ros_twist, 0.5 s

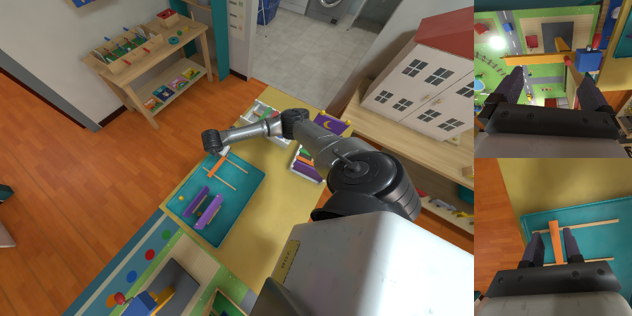R 456 -330 99, -1 -33 -94, -100 2 0, 35. L 349 384 329, 8 -5 -100, -28 -96 2, 94. Base. Head -57 64. Camera 194 -51 796, 24 -36 -90, -84 -55 0

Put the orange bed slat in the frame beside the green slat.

right_twist: {linear: {x: 0.002, y: 0.018, z: -0.033}, angular: {x: 0.00, y: 0.00, z: 0.00}}
right_gripper: {position: 0.035}
left_twist: {linear: {x: 0.000, y: 0.000, z: 0.000}, angular: {x: 0.00, y: 0.00, z: 0.00}}
left_gripper: {position: 0.094}
cmd_vel: {linear: {x: 0.000, y: 0.000}, angular: {z: 0.000}}
head: {pan: 0.00, tilt: 0.00}
